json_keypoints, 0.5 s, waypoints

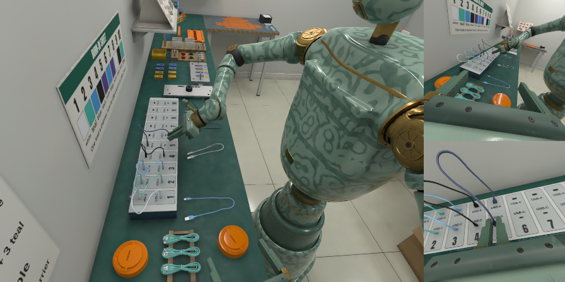R 540 -216 105, 79 -3 -62, -4 -100 1, 9. L 408 312 228, 22 -95 -21, -97 -23 -1, 110. Base. Camera 532 495 717, -17 -73 -66, -99 15 9
{"right": {"points": [445.7, -212.3, 179.3, 540.6, -201.7, 105.1, 539.5, -230.6, 105.3]}, "left": {"points": [381.5, 426.3, 252.4, 345.0, 297.2, 227.1, 471.6, 326.7, 228.4]}, "base": [0.0, 0.0, 0.000]}

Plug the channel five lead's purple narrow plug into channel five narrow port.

{"right": {"points": [461.6, -218.3, 154.2, 559.8, -212.8, 84.7, 558.8, -233.1, 84.7]}, "left": {"points": [381.7, 426.5, 251.8, 345.2, 297.4, 226.6, 471.9, 326.9, 227.8]}}
